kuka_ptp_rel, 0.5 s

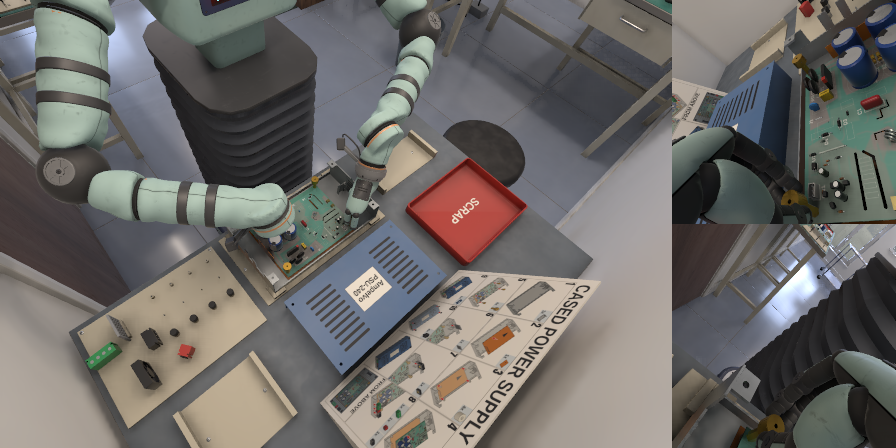R joints 42 46 -57 94 135 -127 -76, 331 -212 48, 0 0 -100, -99 14 0, 10, tips 12 27 104, 18 50 105, 4 49 105. L joints 54 26 -67 85 64 -55 27, 467 -27 47, 0 1 -100, -56 83 1, 9, tips 13 -29 105, 18 -50 106, 3 -50 105. Torso joints 323. Base. Camera 699 -352 731, -31 37 -88, 65 75 8

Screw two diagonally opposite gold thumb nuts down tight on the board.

R: PTP_REL {A1 -19.08, A2 7.44, A3 17.62, A4 10.88, A5 -18.71, A6 36.57, A7 24.51}
R: GRIP(0.0)
R: SET_thumb({thumb_x 0.7, thumb_y 3.2, thumb_z -1.4})
R: SET_index({index_x 0.2, index_y -2.6, index_z -0.3})
R: SET_middle({middle_x -0.3, middle_y -2.5, middle_z -0.8})
L: PTP_REL {A1 8.45, A2 -12.31, A3 4.39, A4 -33.89, A5 55.18, A6 -28.38, A7 -81.79}
L: GRIP(0.0)
L: SET_thumb({thumb_x -0.2, thumb_y -3.4, thumb_z -0.8})
L: SET_index({index_x -0.4, index_y 2.5, index_z -1.1})
L: SET_middle({middle_x 0.3, middle_y 1.0, middle_z -0.7})
